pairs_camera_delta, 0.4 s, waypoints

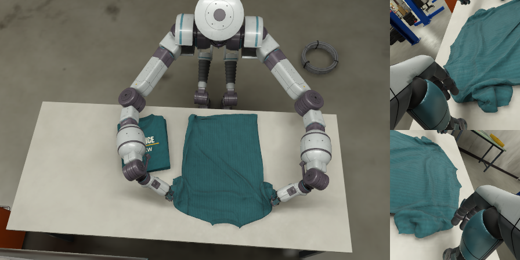R -166 318 1772, 3 42 91, 85 47 -25, 50, tips 21 23 153, 30 93 155, 6 93 154. L 443 343 1740, 4 42 91, 91 -38 14, 50, tips 22 -23 153, 30 -93 155, 6 -93 154. Base. Camera 2638, -3 -42 -91

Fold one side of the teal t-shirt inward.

R: position x=+16 y=-13 z=+17 rotation rx=-0.2 ry=-2.1 rz=-4.5 grip=-16 thumb thumb_x=+1 thumb_y=+8 thumb_z=-1 index index_x=+0 index_y=-6 index_z=-1 middle middle_x=+0 middle_y=-4 middle_z=-1 | L: position x=-9 y=-13 z=+17 rotation rx=+0.2 ry=+1.9 rz=+4.1 grip=-15 thumb thumb_x=+1 thumb_y=-7 thumb_z=-1 index index_x=+0 index_y=+6 index_z=-1 middle middle_x=+0 middle_y=+4 middle_z=-1 | base forward=+0 left=+0 turn_left=+0.0
